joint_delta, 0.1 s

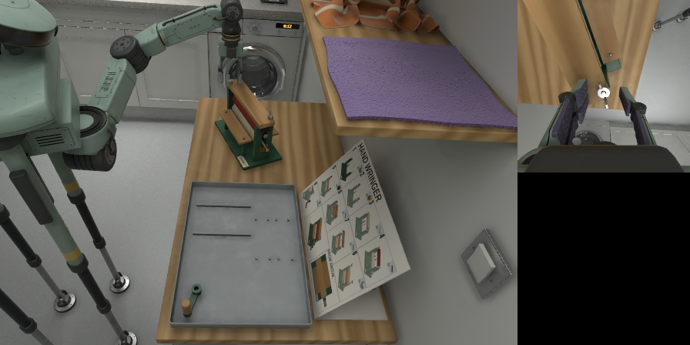R joints -68 107 73 74 -103 -111 94, 719 273 217, 0 0 -100, -97 25 0, 50. Torso joints 592. Base. Camera 371 -829 890, 29 64 -71, 93 -35 7

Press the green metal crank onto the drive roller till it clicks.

R506515484491491480494487 B500500500
